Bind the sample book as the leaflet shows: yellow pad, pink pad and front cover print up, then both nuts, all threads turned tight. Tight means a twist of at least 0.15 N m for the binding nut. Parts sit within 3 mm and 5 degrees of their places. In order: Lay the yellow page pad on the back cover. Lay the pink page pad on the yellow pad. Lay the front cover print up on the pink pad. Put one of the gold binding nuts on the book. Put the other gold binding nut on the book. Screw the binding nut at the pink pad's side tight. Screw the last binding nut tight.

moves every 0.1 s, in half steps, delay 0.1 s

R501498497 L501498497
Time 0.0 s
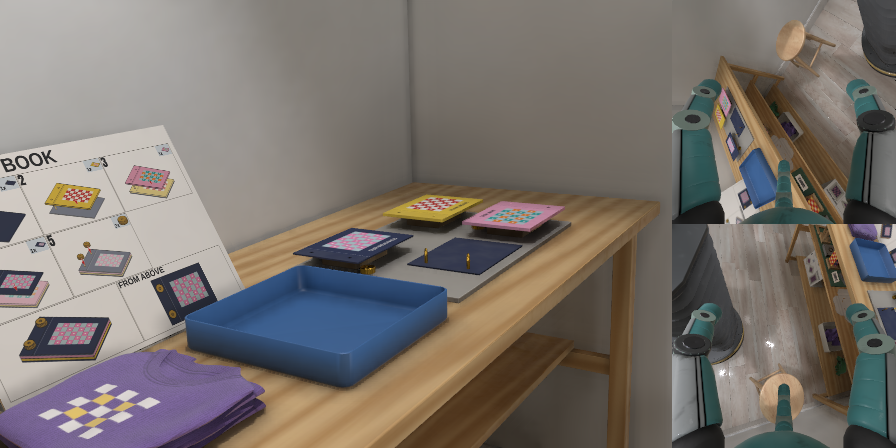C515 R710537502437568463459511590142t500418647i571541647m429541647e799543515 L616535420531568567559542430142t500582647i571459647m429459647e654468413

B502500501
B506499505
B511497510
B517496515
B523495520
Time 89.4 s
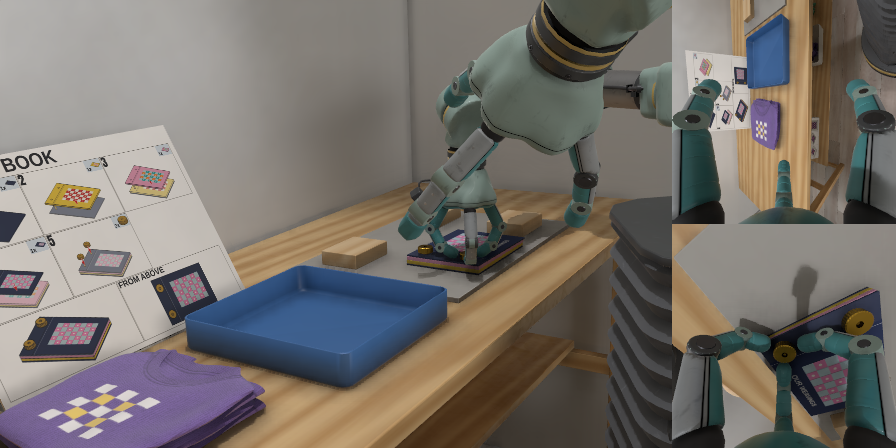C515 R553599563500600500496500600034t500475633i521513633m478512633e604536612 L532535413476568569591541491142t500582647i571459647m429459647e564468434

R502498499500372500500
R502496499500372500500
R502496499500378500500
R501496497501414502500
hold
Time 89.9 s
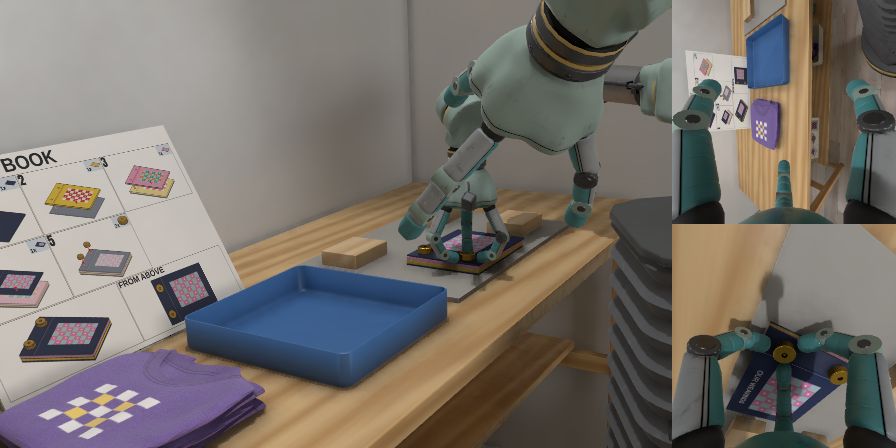C515 R553599563500600500416500554034t500475633i521513633m478512633e604533612 L532535413476568569591541491142t500582647i571459647m429459647e564468434

hold
R502498499500498500500
hold
hold
R502496499502502499500t500504500i496497500m504498500
Rt500505500i495497500
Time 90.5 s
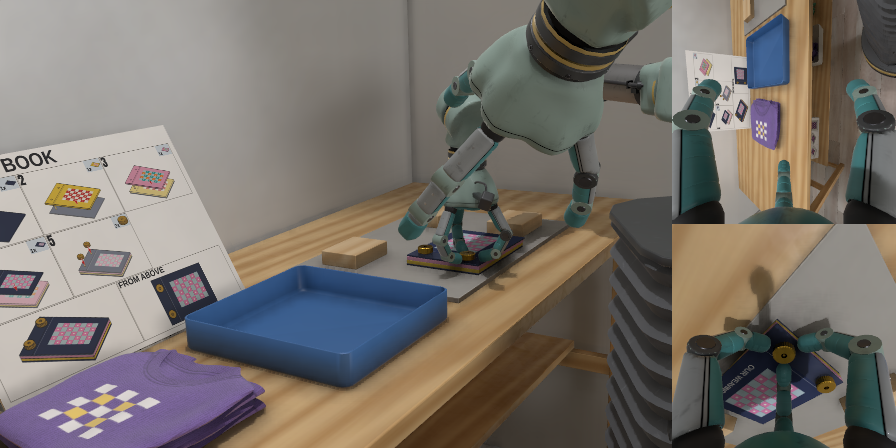C515 R553599563499600500407500536034t500475633i521513633m478512633e604532612 L532535413476568569591541491142t500582647i571459647m429459647e564468434

R502496499502504499500t500505500m504498500
Rt500504500i495497500m504498500
R503496498500506500500t500503500m504498500
R503496498500510500500t500503500i499500500m504498500
R503498498500522500500t500502498i494497496m505497497
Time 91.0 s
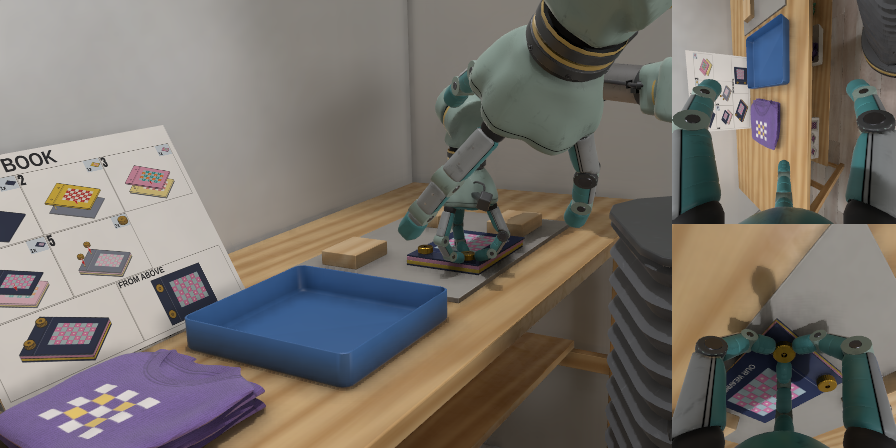C515 R553599563500600501408500539022t500481633i516509634m483510633e603532612 L532535413476568569591541491142t500582647i571459647m429459647e564468434

R502498499500540500500t500509493i485491488m514491489
R502498499500570500500t500511491i482490485m516490486e496500498
R502496499500600500500t500509493i484491488m514491489
R503496498500618500500t500509494i485492489m514492490
R503496498501624502500i486492490
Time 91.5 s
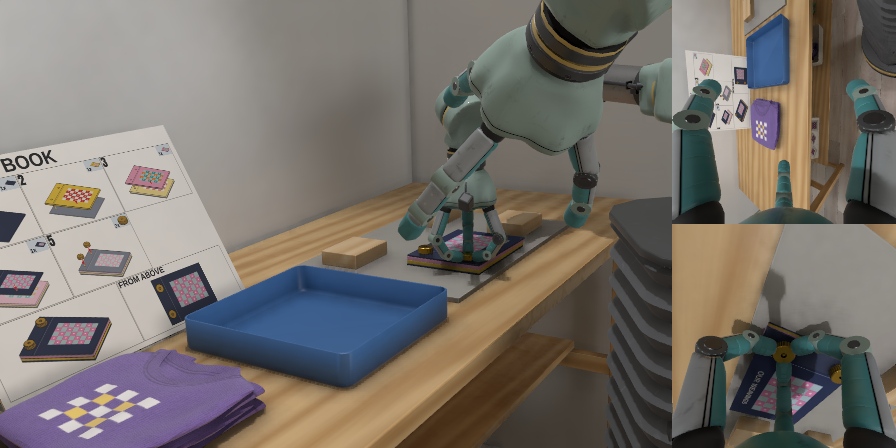C515 R553599563501600500429500571019t500482632i515509632m485508632e603533612 L532535413476568569591541491142t500582647i571459647m429459647e565468434

R502496499501626502500t500510494i485491489m515492489
R501496497501626502500t500511493i483490487m517491487
R501496497500626500500t500512492i482489486m518490486
R501496497501626502500m518491486
R503496498500626500500i482490486
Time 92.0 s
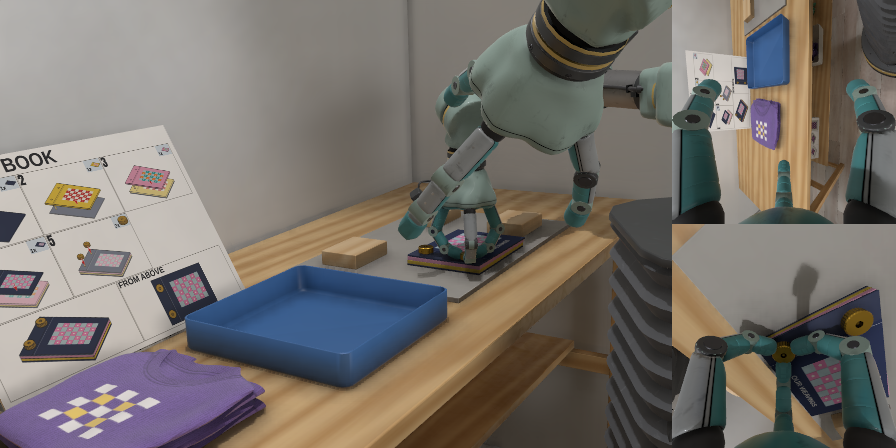C515 R553599563500600500507500600019t500482632i515508632m484508632e604536612 L532535413476568569591542491142t500582647i571459647m429459647e565468434

R503496498501626502500i483490486
R503496498500626500500
R501496497501626502500
R501496497500626500500t500511493i483490487m517491487
R501496497500624500500
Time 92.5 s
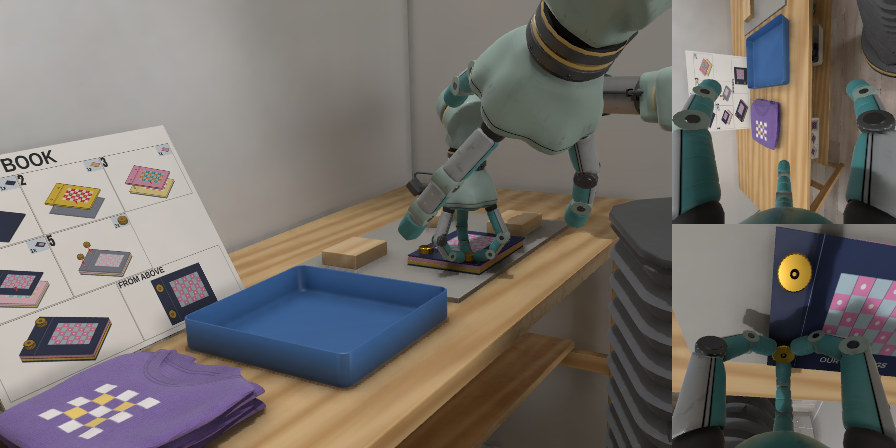C515 R553599563500600500585500552019t500482632i515508632m484508632e604540612 L532535413476568569591541491142t500582647i571459647m429459647e565468434

R502496499500624500500
R502496499501626502500
R503496498502626499500
R503496498500626500500
R501496497500626500500
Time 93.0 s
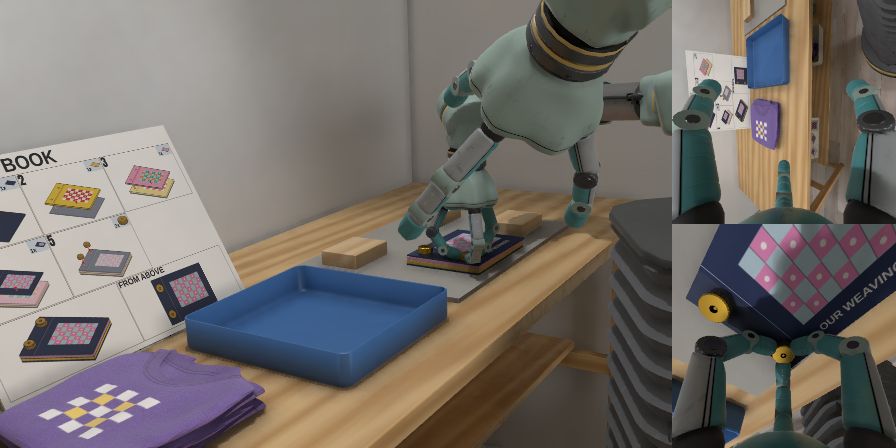C515 R553599563500600500588500452019t500482632i514508632m484508632e604545611 L532535413476568569591541491142t500582647i571459647m429459647e565468434

R501496497501626502500i484490488m517493488
R502496499500626500500
R502496499500626500500
R502496499500626500500t500510493i485490488
R502496499502626499500
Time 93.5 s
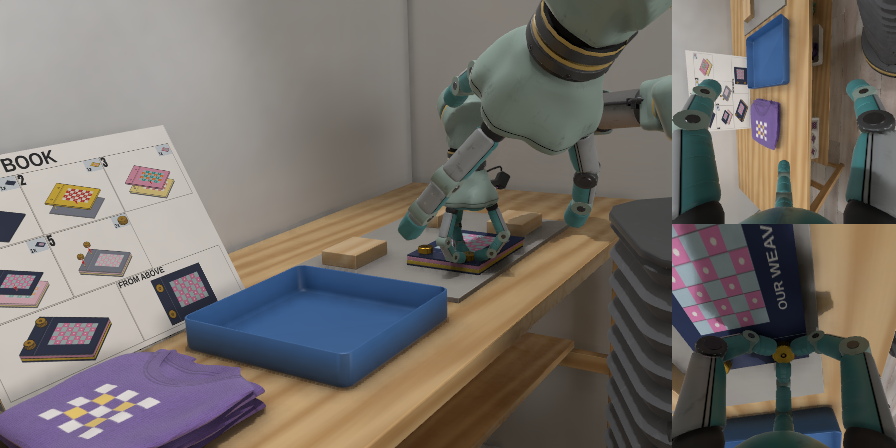C515 R553599563500600500511500401019t500482632i515508632m484508632e604549611 L532535413476568569591541491142t500582647i571459647m429459647e565468434

R503496498500626500500
R503496498501624502500
R503496498501624502500
R502496499500618500500
R501496497500584500500
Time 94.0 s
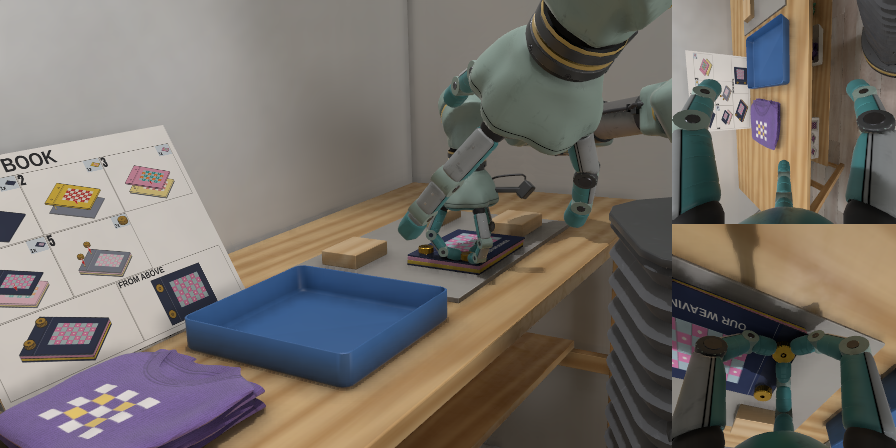C515 R553599563500600500426500433019t500482632i515508632m485508632e604555609 L532535413476568569591541491142t500582647i571459647m429459647e565468434

hold
Rt500509495i486492490m514494490
R502496499500502500500t500507496i489493492m512495492
hold
Rt500505497i492495494m509496494
Rt500502499i497498498m503499498
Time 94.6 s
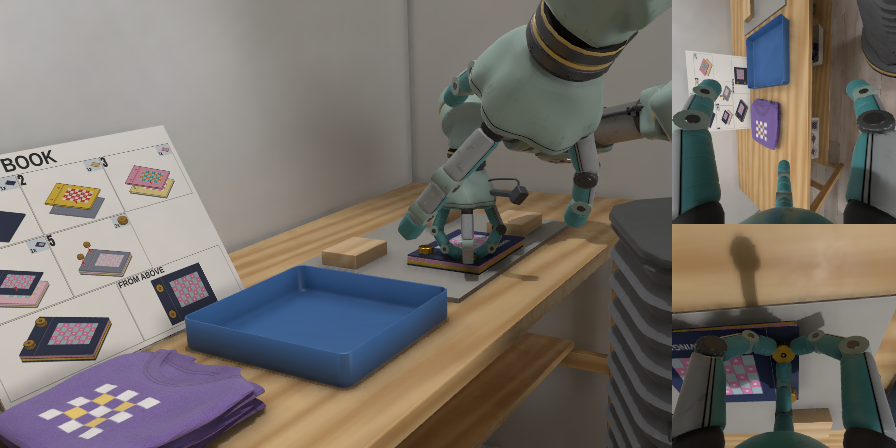C515 R553599563500600500406500465019t500482632i515508632m485508632e604558609 L532535413476568569591541491142t500582647i571459647m429459647e565468434

R503496498500496500500t500499500i500501500m499500500
R503494498500490500500t500498500i501501500m498501500
R501494497500478500500t500497500i502501500m497501500
R501496497500444500500t500496500i504502500m497502500
R502496499500408500500t500496500i505503500m496503500
R502498499500382500500t500497500
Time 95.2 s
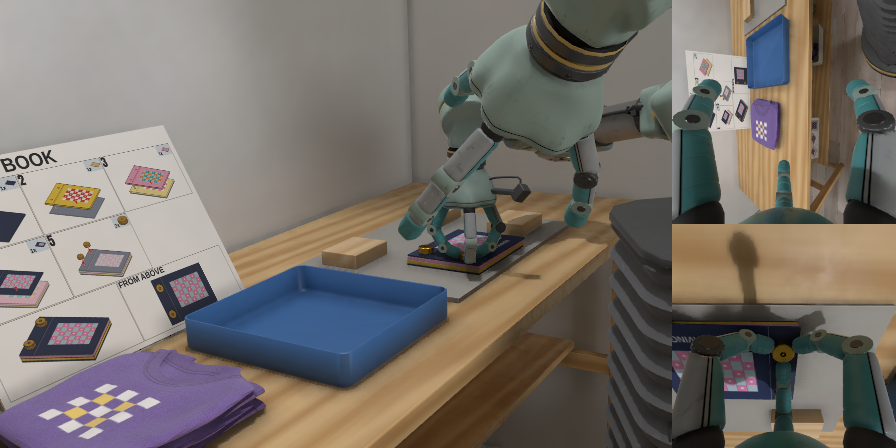C515 R553599563500600500412500452026t500479632i517510633m481510632e604556609 L532535413476568569591541491142t500582647i571459647m429459647e565468434

R502496499500374500500
R502498499500372500500
R503496498500372500500
R503498498500372500500
R502496499500372500500
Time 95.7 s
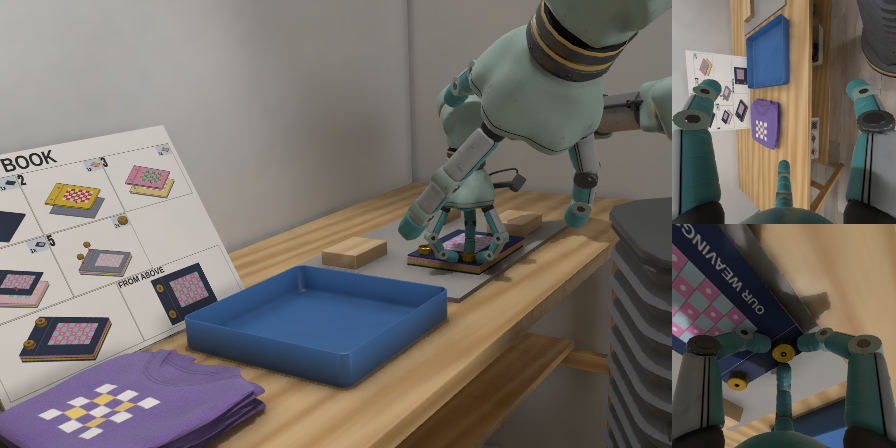C515 R553599563501600500486500401034t500476632i521512633m478512632e604550610 L532535413476568569591541491142t500582647i571459647m429459647e565468434

R502496499500372500500
R502496499500372500500
R502498499500372500500
R501498497500372500500
R501496497500372500500
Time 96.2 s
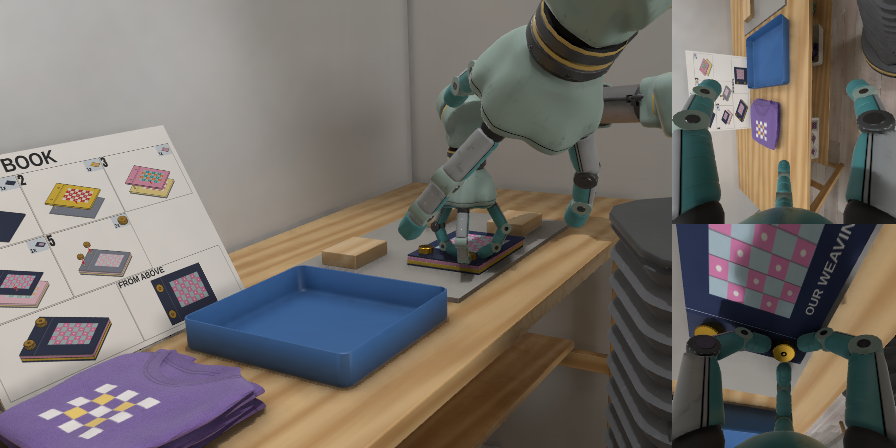C515 R553599563501600500574500433034t500476632i522512633m478512632e604545611 L532535413476568569591541491142t500582647i571459647m429459647e565468434

R501496497500372500500
R502496499500370500500
R502496499500370500500
R503496498499372498500
R502498499499372498500
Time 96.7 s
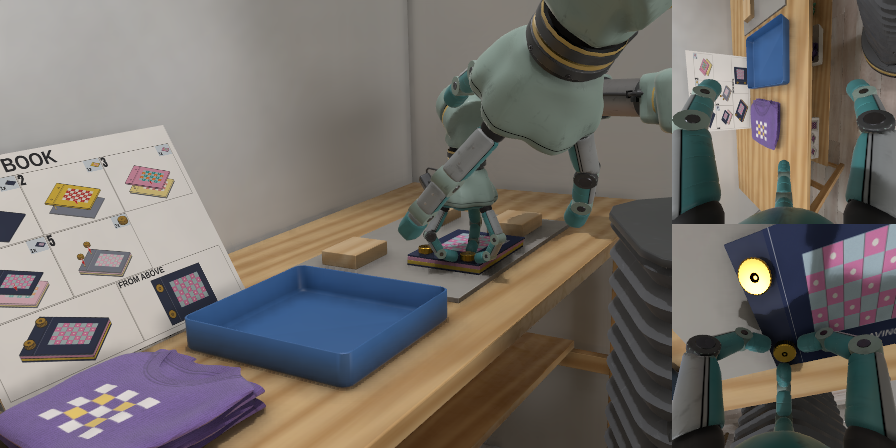C515 R553599563500600501597500524034t500476632i522512633m478512632e604541612 L532535413476568569591541491142t500582647i571459647m429459647e565468434

R502498499500372500500
R502498499500372500500
R503496498500372500500
R502496499500372500500
R502496499500372500500
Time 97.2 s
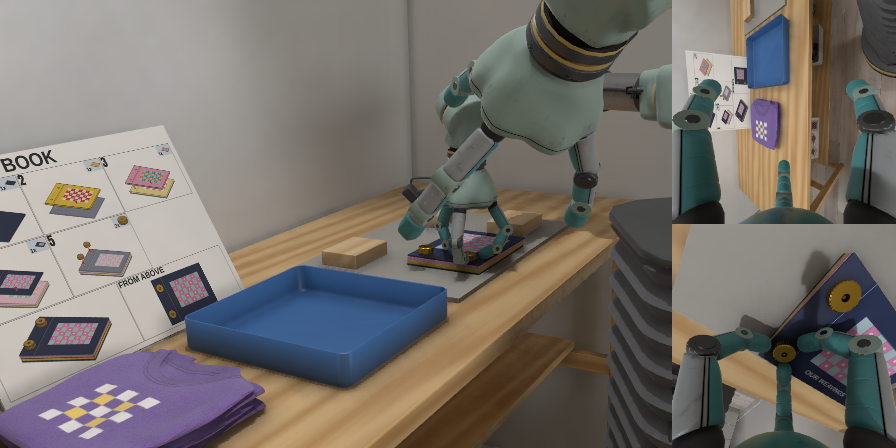C515 R553599563501600501535499594034t500476632i522512633m478512632e604537612 L532535413476568569591541491142t500582647i571459647m429459647e565468434

R502498499499372498500
R501498497499372498500
R501498497499372498500e493478497 Le496502501
R501496497500370500500
R502496499500378500500
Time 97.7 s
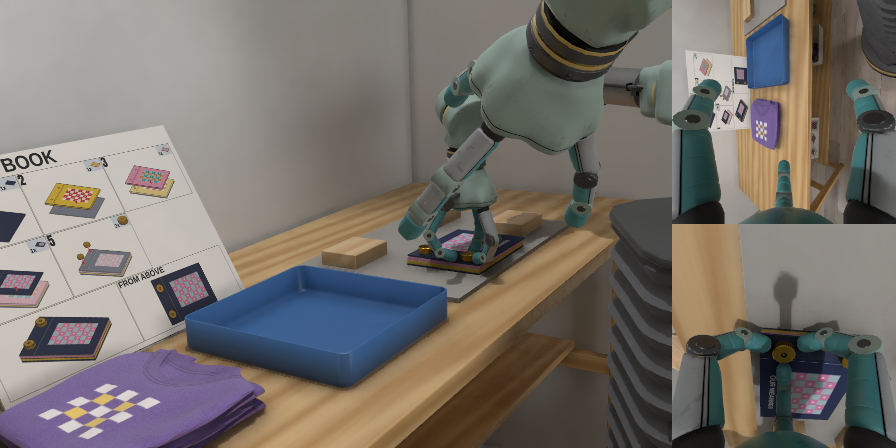C515 R553599563501600500442500581034t500476632i522512633m478512632e603534612 L532535413476568569591541491142t500582647i571459647m429459647e565468434

R503496498500414500500
hold
hold
R502498499500498500500
hold
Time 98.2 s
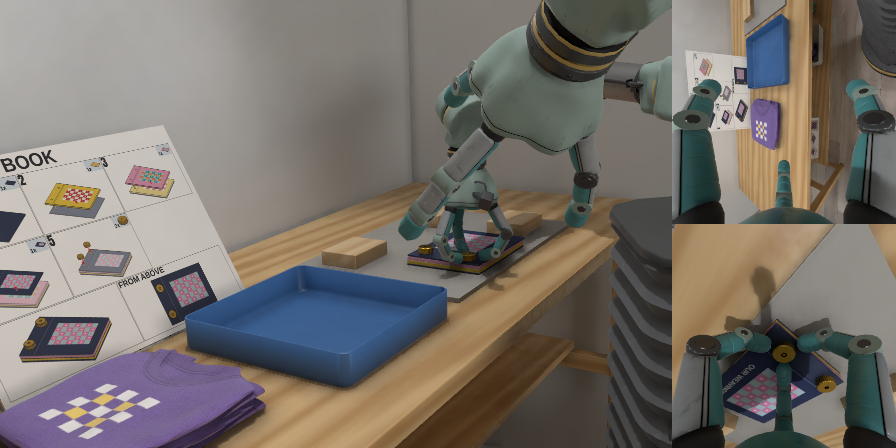C515 R553599563500600500407500537034t500476632i521512633m478512632e603531611 L532535413476568569591541491142t500582647i571459647m429459647e565468434

hold
Rt500505500i496498499m504498500
R501498497501502502500t500506500
R501498497501504502500i495497500m504498500
Rt500503500i496498500m504498500
R502496499498506501500t500498500i496498500m504498500
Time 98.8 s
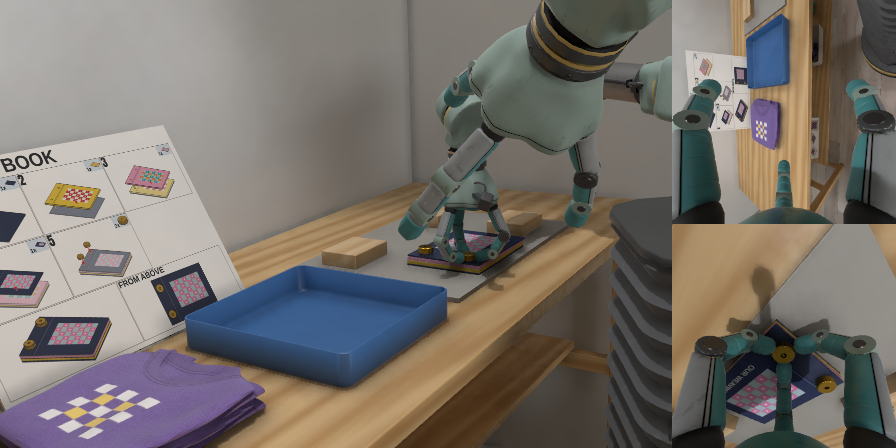C515 R553599563500600501407500538025t500481632i517510632m482511633e603531611 L532535413476568569591541491142t500582647i571459647m429459647e565468434

R502496499498510501500t500501498i496498497m504497497
R502496499500524500500t500510493i486492489m514492489
R502496499500540500500t500517488i478487480m522487480
R501496497500572500500t500518487i477487478m524486478
R501496497500600500500t500514491i480489484m519488484
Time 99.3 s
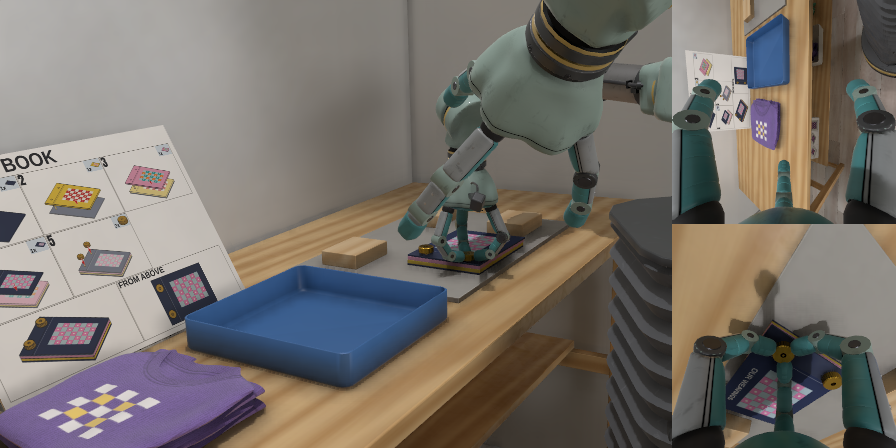C515 R553599563500600500413500549020t500482631i515508631m485509631e604532612 L532535413476568569591541491142t500582647i571459647m429459647e565468434

R501498497500620500500t500512493i482492488m515489488
R502498499500626500500t500512492i481492486m515489487
R502498499500628500500t500514491i480491485m517488485
R502498499500628500500t500515490i478490483m518487484
R502498499500630500500t500516489i478490482m519486483
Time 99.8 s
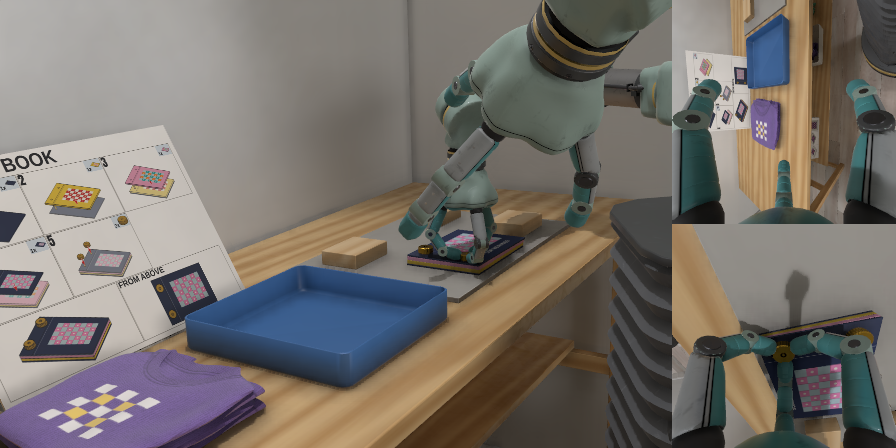C515 R553599563500600500489500599019t500482631i516507631m486510631e604535612 L532535413476568569591542491142t500582647i571459647m429459647e565468434

R502498499501630502500t500515489
R502498499500630500500t500515490i478491483m518486484
R502498499500628500500
R502498499500628500500
R502498499500628500500
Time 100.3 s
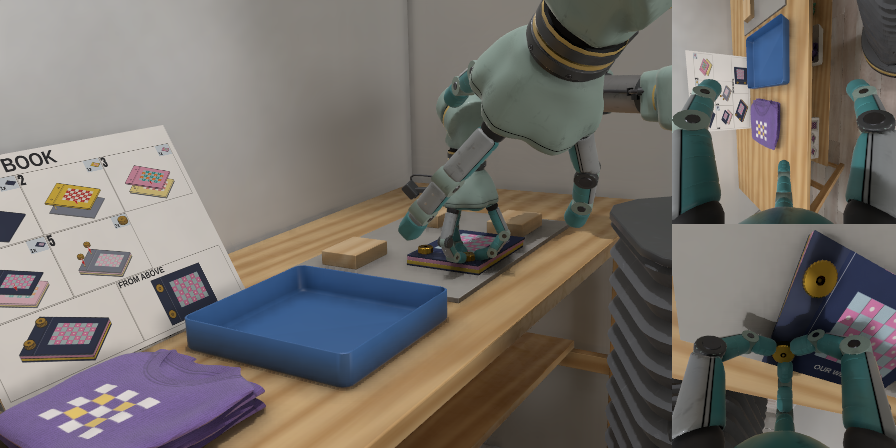C515 R553599563500600500577500564019t500482631i515507631m486510631e604539612 L532535413476568569591541491142t500582647i571459647m429459647e565468434

R502500499500628500500t500514490i479492484m517487485
R502500499500628500500e495516496
R502498499500630500500
R502498499500630500500
R502498499500628500500
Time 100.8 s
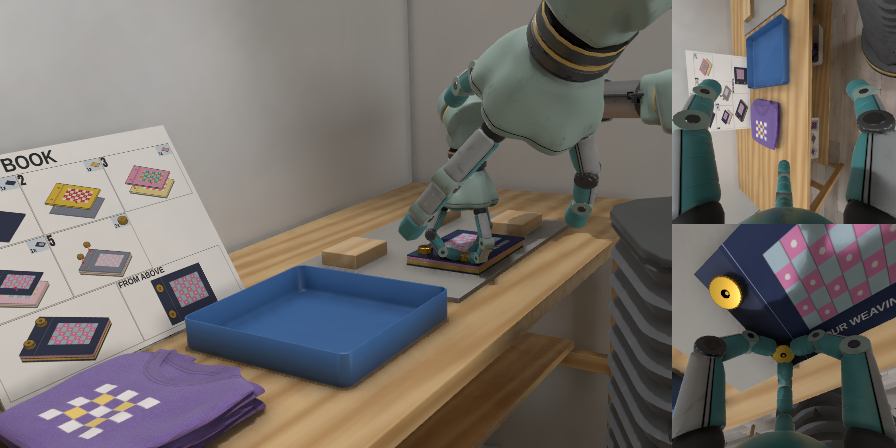C515 R553599563500600500596500472019t500482631i515508631m486510631e604543612 L532535412476568569591541491142t500582647i571459647m429459647e565468434

R502498499500628500500
R502498499500628500500
R502498499500630500500
R502498499500628500500
R502498499500626500500t500513491i480494486m515487487
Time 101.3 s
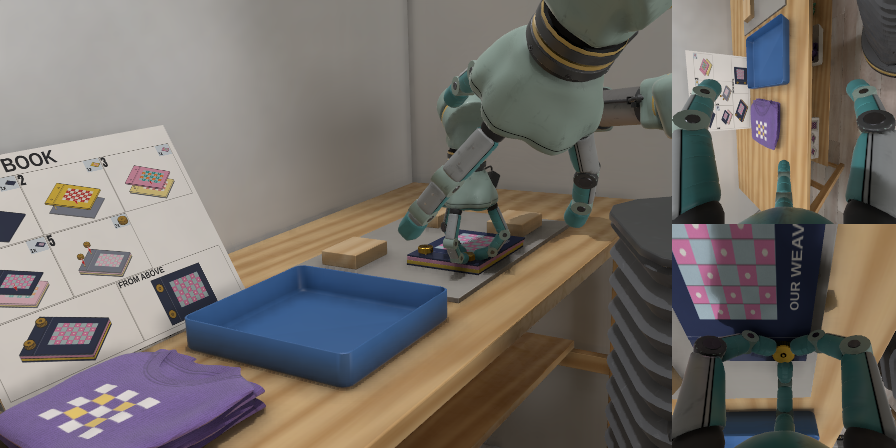C515 R553599563500600500540500408019t500482631i515508631m486510631e604548611 L532535413476568569591541491142t500582647i571459647m429459647e565468434

R502498499500612500500t500509494i484496491m510489491
R502498499500598500500
R502498499500588500500
R502498499500580500500t500510493i483495489m512489490
R503498498500556500500t500512492i481494487m514488488
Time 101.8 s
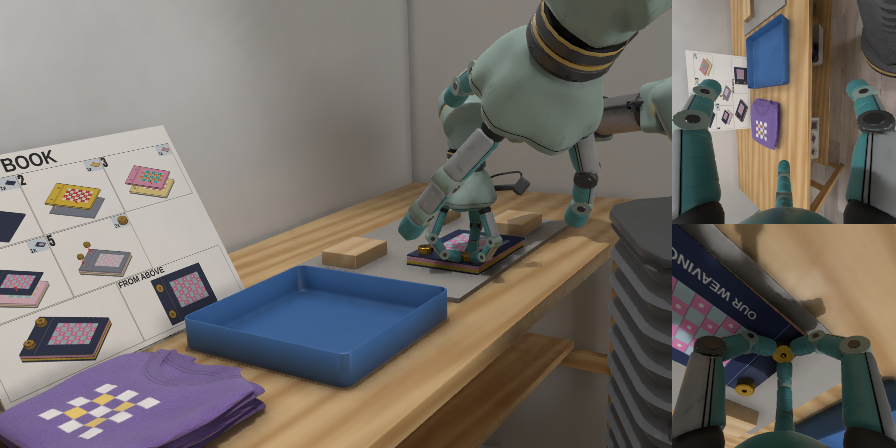C515 R553599563500600500460500409019t500482631i515508631m485509631e604552610 L532535413476568569591541491142t500582647i571459647m429459647e565468434

Rt500514490i479493484m517486485
Rt500515490i478492484m517486484
hold
hold
R502498499500520500500t500514490i479493484
R502498499500536500500
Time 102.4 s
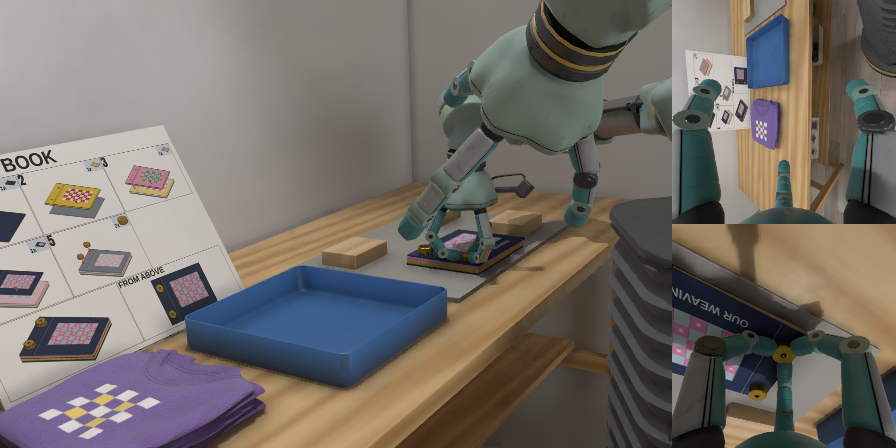C515 R553599563500600500439500421019t500482631i515508631m485510631e604554610 L532535413476568569591541491142t500582647i571459647m429459647e565468434

R502498499501534502500
hold
hold
hold
R502496499500500500500t500511493i484494489m513489489
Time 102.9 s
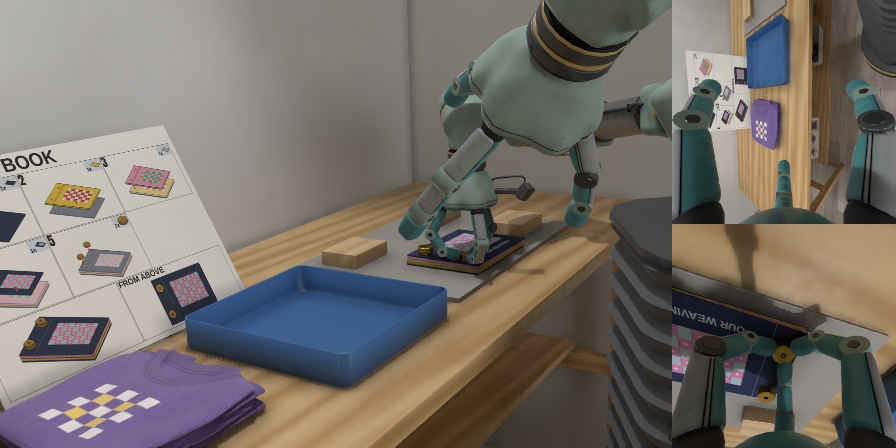C515 R553599563500600500427500432019t500482631i515508631m485510631e604555610 L532535413476568569591541491142t500582647i571459647m429459647e565468434

R503494498t500504498i494498497m505496497
R503492498500498500500t500499500i501500500m499500500
R502490499t500498500i502501500m498501500
R502476499500500500500t500496500i503502500m497501500
R502464499500498500500t500496500i503502500m497502500
R498468501500468500500t500495500i505504500m495502500
R493482504500430500500t500496501i504503501
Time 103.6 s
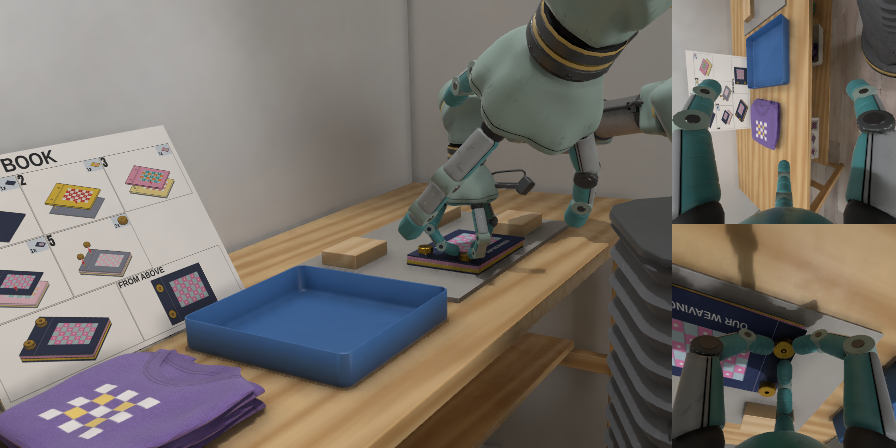C515 R553597563500600500427500431025t500479631i517509632m483511632e604553610 L532535413476568569591541491142t500582647i571459647m429459647e565468434

R490494507500400500500
R488496508500386500500i502501501m498501501
R490498507500382500500
R488496508501380502500
R490496507501380502500
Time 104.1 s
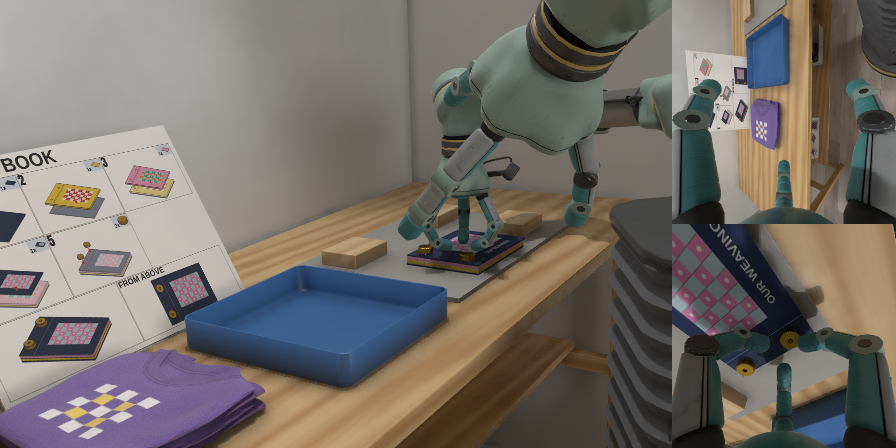C515 R551594565500600500488500401035t500474632i522512633m478513633e603548610 L532535413476568569591541491142t500582647i571459647m429459647e565468434

R488496508501378502500
R488498508500378500500
R488498508500378500500
R488496508500380500500
R490496507501380502500
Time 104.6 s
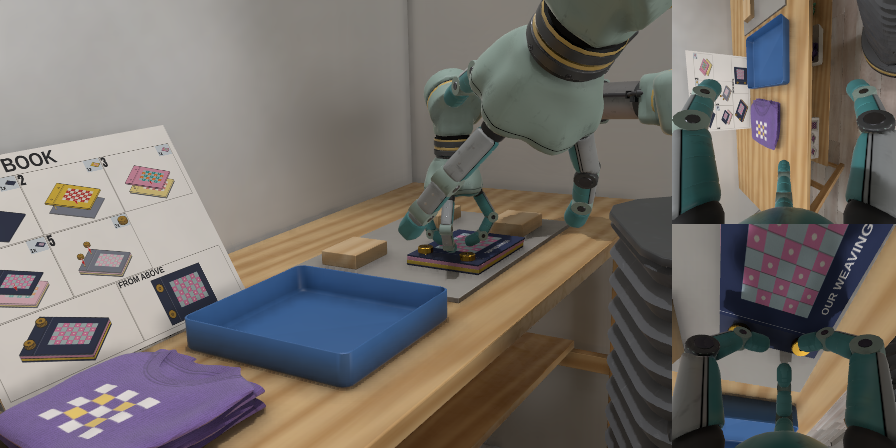C515 R548595567500600500572500430036t500474632i522513633m478513633e603543611 L532535413476568569591541491142t500582647i571459647m429459647e565468434

R490496507501380502500
R491496508501380502500
R489496509500380500500
R488498508502378499500
R488498508500378500500
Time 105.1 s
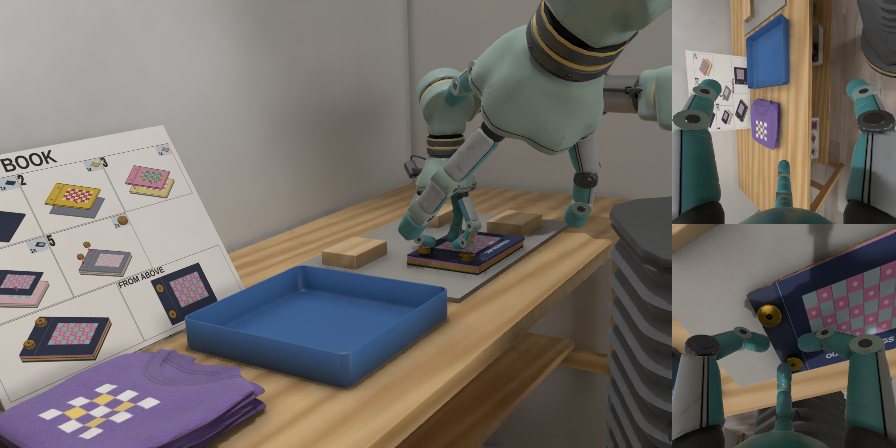C515 R546594569500600500600500505036t500474632i522513633m478513633e602539611 L532535413476568569591541491142t500582647i571459647m429459647e565468434

R488496508500378500500
R488496508500380500500
R488496508501380502500
R490498507501380502500
R490496507500378500500
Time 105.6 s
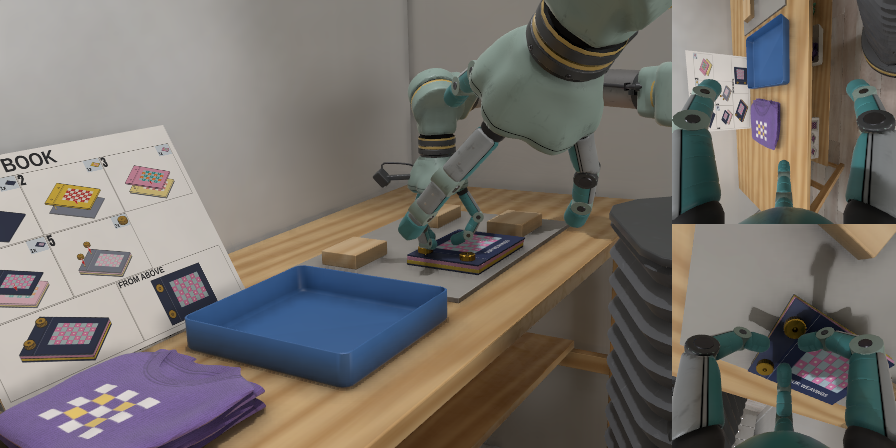C515 R543594571500600500556500583036t500474632i522513633m478513633e601535610 L532535413476568569591541491142t500582647i571459647m429459647e565468434

R488496508500378500500
R488496508500378500500
R488498508501380502500
R490496507500384500500
R492496506500394500500
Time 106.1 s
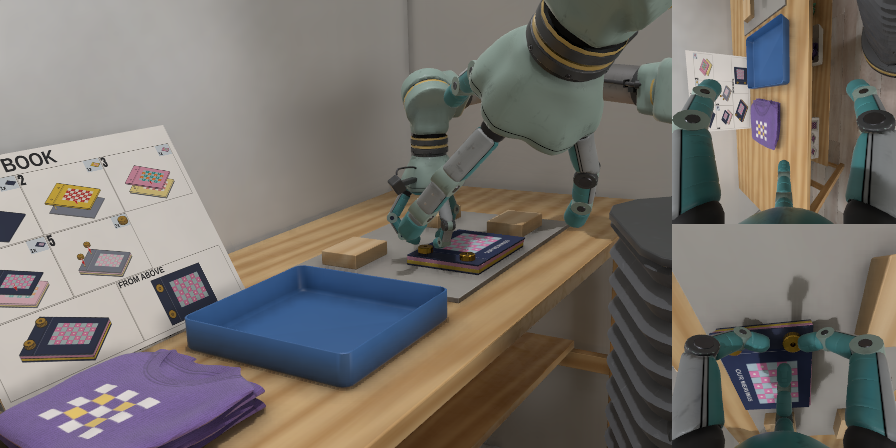C515 R540595573500600500460500592036t500474632i522513633m478513633e600531610 L532535413476568569591541491142t500582647i571459647m429459647e565468434

R492496506500410500500
R497498502500442500500
R498498501501472502500
hold
R502496499
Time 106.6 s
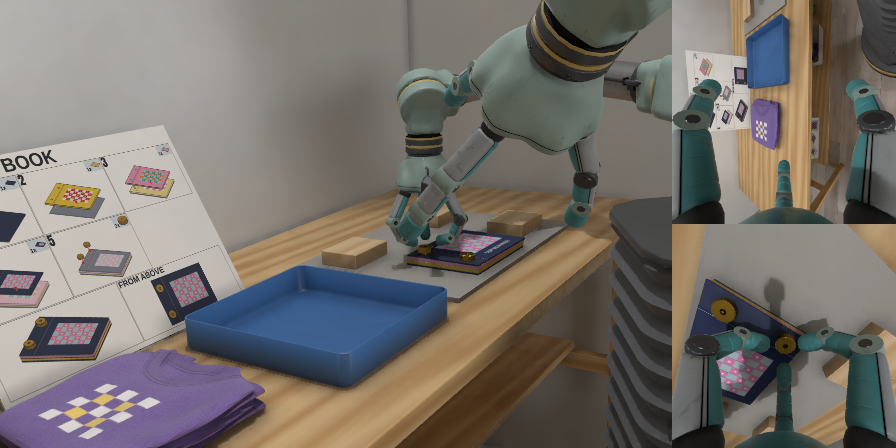C515 R538595575500600500416500554036t500474632i522513633m478513633e599529609 L532535413476568569591541491142t500582647i571459647m429459647e565468434

hold
R502498499
R501512497502500499500
R499524496
R499522496
hold
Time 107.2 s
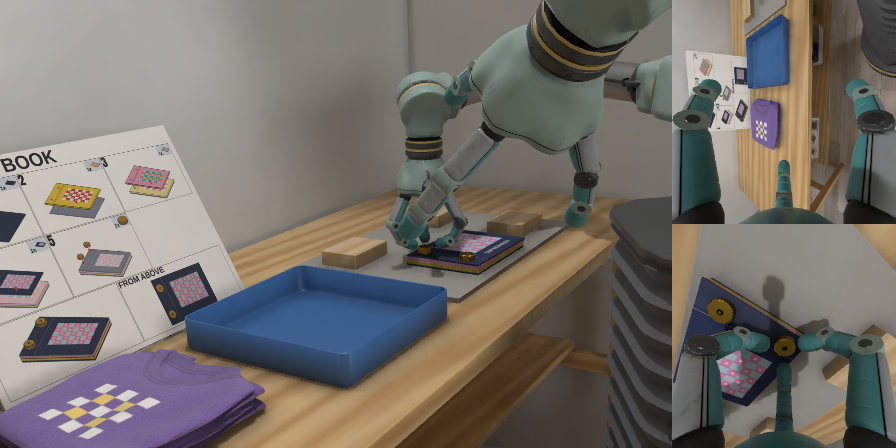C515 R538597575500600500415500553036t500474632i522513633m478513633e599530609 L532535413476568569591541491142t500582647i571459647m429459647e565468434

hold
hold
R503498498t500505500i496498500m504498500
R502498499497502499500t500506500m509495500
Ri495498500m505497500
R502498499500504500500t500503501i495498500m505497500
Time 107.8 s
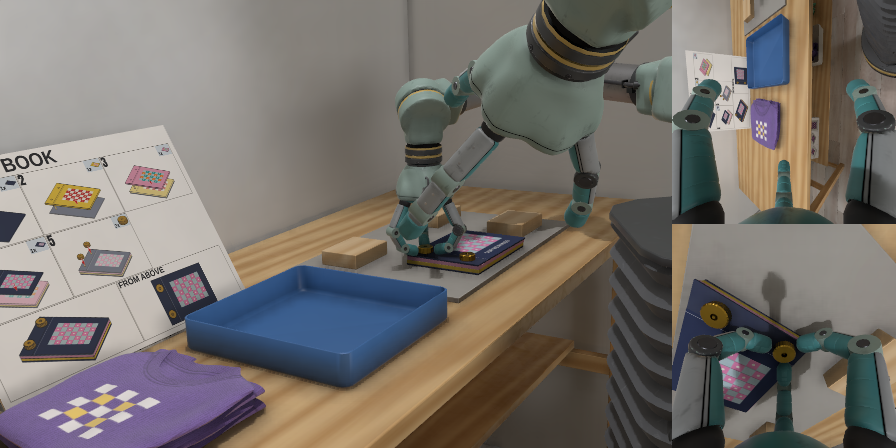C515 R538598574500600500415500553030t500478632i520511633m480512633e598531609 L532535413476568569591541491142t500582647i571459647m429459647e565468434

R503498498500506500500t500502500i496497500m500499499
R503498498500510500500t500498500i500499500m501499499
R502496499500522500500t500504496i492495494m510494493
R502496499500540500500t500510493i485491488m517490488
R503496498500572500500t500508495i487493491m514492491
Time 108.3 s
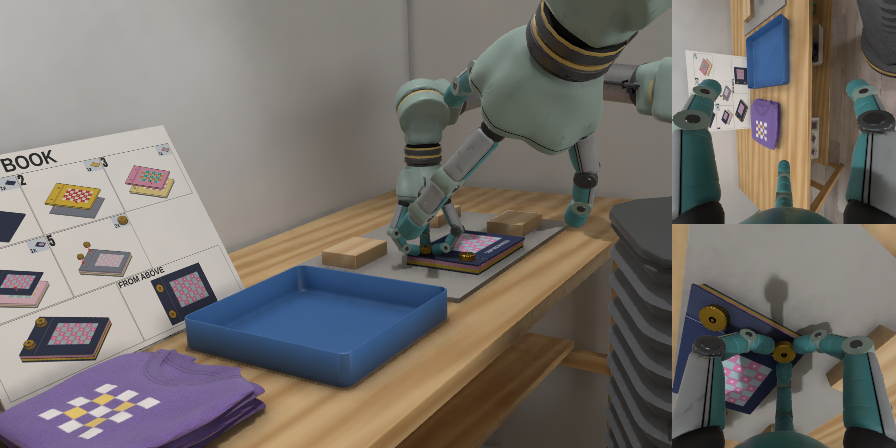C515 R538598575500600499419501559023t500480632i516509633m484509632e598531609 L532535413476568569591541491142t500582647i571459647m429459647e565468434

R502496496500600500500t500509494i486493490m513492490
R502496496500618500500t500511493i483493488m515490488
R501496497502624499500t500512492i481492486m517489486
R501496497502624499500t500514491i479491484m518488484
R501496497502626499500t500515490i478490482m520487482e494508499
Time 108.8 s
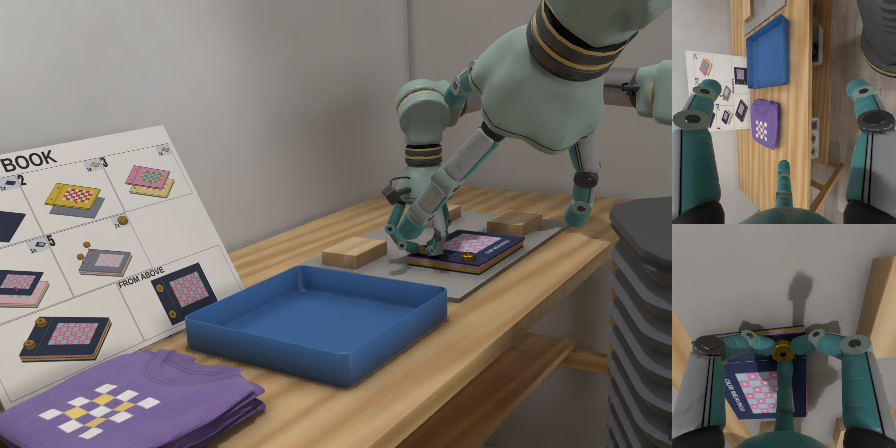C515 R538599574500600499469501595019t500481631i516507631m487509631e599534609 L532535413476568569591541491142t500582647i571459647m429459647e565468434

R501496497501626502500i477490481m520486481
R502496499501626502500i478490482
R502496499500626500500m519486482
R502496499500626500500
R502496499500626500500
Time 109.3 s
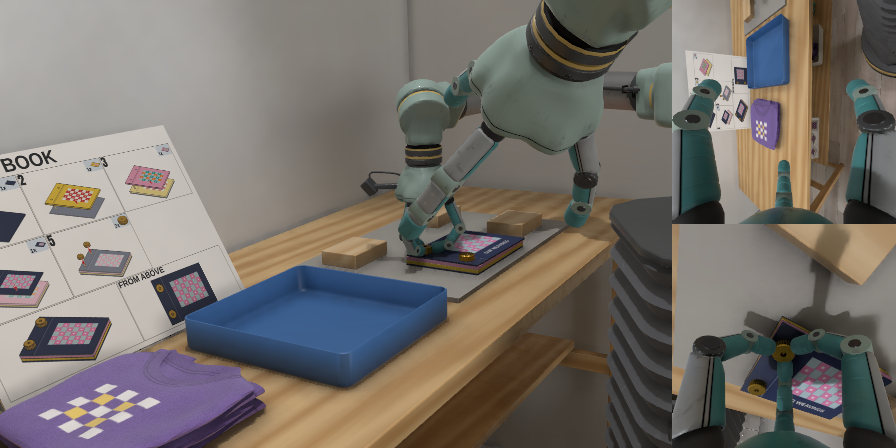C515 R538599574500600500567500575019t500481631i516507631m487509631e599537610 L532535413476568569591541491142t500582647i571459647m429459647e565468434

R502496499502626499500t500514490i478491483m519487483
R502496499502626499500
R503496498500626500500
R503496498500626500500t500514491i479491484
R503496498500626500500m518486484
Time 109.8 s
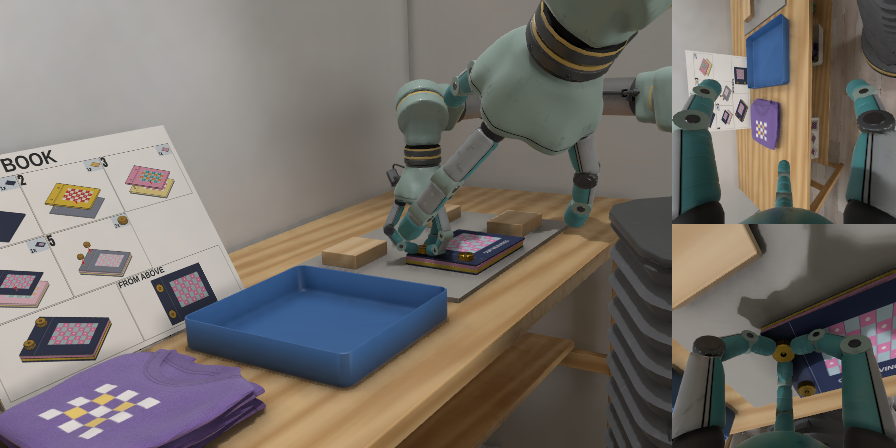C515 R537599575500600500599500488019t500481631i516507631m487509631e599541609 L532535413476568569591541491142t500582647i571459647m429459647e565468434

R501496497500626500500i479492484
R502496496500626500500
R502496496500624500500
R503496498502624499500
R502496499502626499500
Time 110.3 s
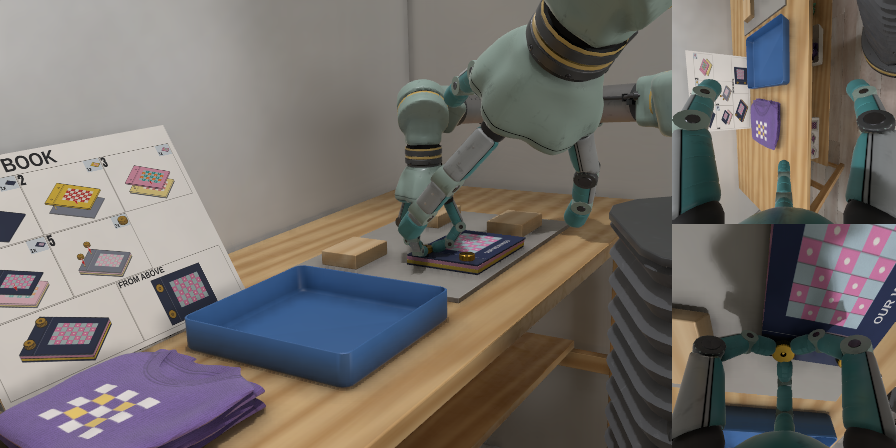C515 R538599574500600500548500412019t500481631i516508631m486509632e599545609 L532535413476568569591541491142t500582647i571459647m429459647e565468434

R502496499500626500500
R502496499500626500500t500513491i479493485m517486484
R503496498500626500500
R503496498500626500500
R502496496500626500500
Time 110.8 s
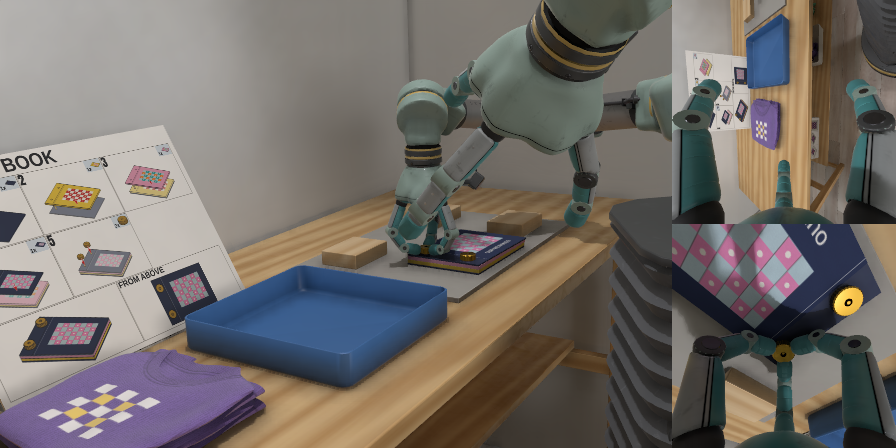C515 R538599575500600500456500410019t500481631i516508631m486509632e599550608 L532535413476568569591541491142t500582647i571459647m429459647e565468434

R501496497500626500500
R501496497500618500500
R501496497500582500500
R502496499500542500500
Rt500511493i482494488m515488487
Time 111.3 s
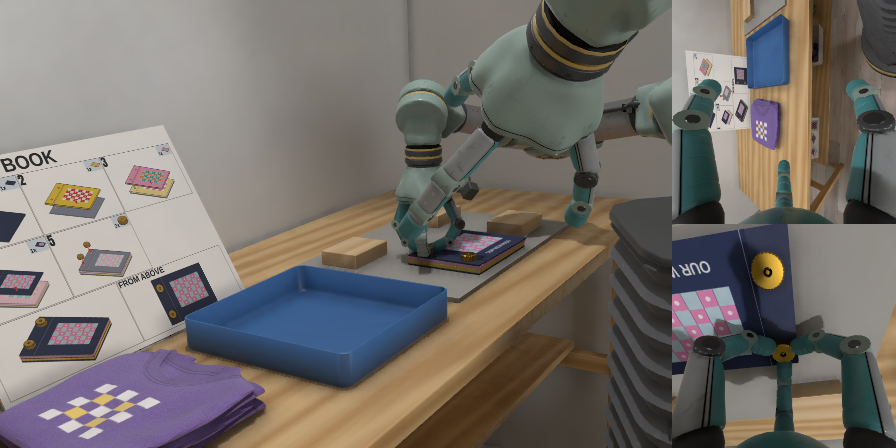C515 R538599575500600500403500477019t500481631i516508631m486509632e598555607 L532535413476568569591541491142t500582647i571459647m429459647e565468434

Rt500508495i486496491m511490490
hold
Rt500506496i489497494m509492493
Rt500502499i496499498m503497498
R502496499500496500500t500499500i501500500m500501500
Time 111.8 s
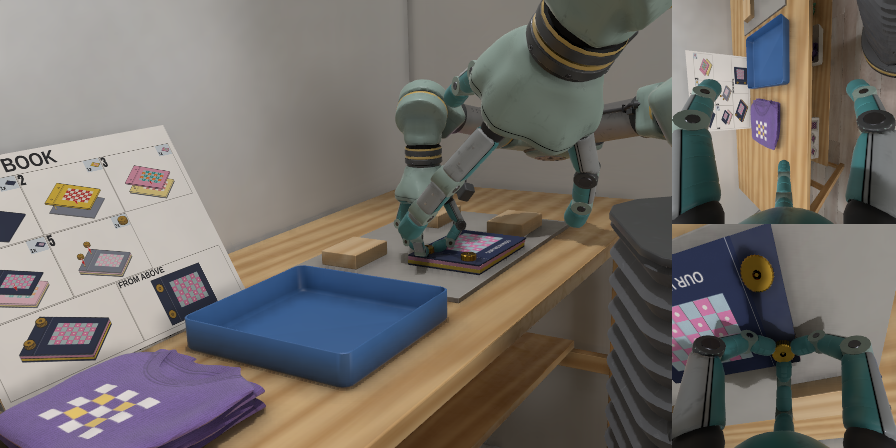C515 R538599575500600500402500483019t500481631i515508632m486508632e598556607 L532535413476568569591541491142t500582647i571459647m429459647e565468434

R503496498500490500500t500498500i502501500m499502500
R502496496500478500500t500497500i503501500m498502500
R501496497500444500500t500496500i503502500m497502500
R501496497500408500500t500496500i504503500m494503500
R502496499500382500500t500498500
